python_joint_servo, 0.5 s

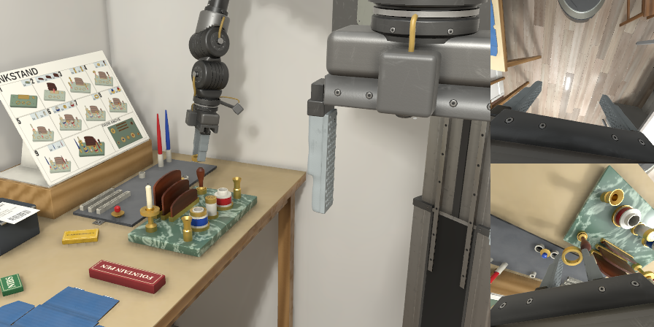R joints 33 96 -100 112 -13 -18 106, 195 -598 920, 17 -5 -98, 24 97 -1, 36. L joints 121 39 -127 85 -76 25 161, 569 395 1233, 0 0 -100, -50 86 0, 110. Torso joints 921. Base. Camera 858 633 1398, -52 -79 -34, -83 55 -1
right.servo_j([0.571, 1.683, -1.752, 1.947, -0.231, -0.311, 1.851])
right.gripper.move(0.036)
left.servo_j([2.111, 0.689, -2.210, 1.486, -1.329, 0.432, 2.816])
left.gripper.move(0.110)
torso.move(0.921)
base.move(0.000, 0.000, 0.000)

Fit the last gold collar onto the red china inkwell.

right.servo_j([0.548, 1.540, -1.703, 2.227, -0.320, -0.696, 1.957])
right.gripper.move(0.030)
left.servo_j([2.111, 0.687, -2.210, 1.485, -1.329, 0.432, 2.816])
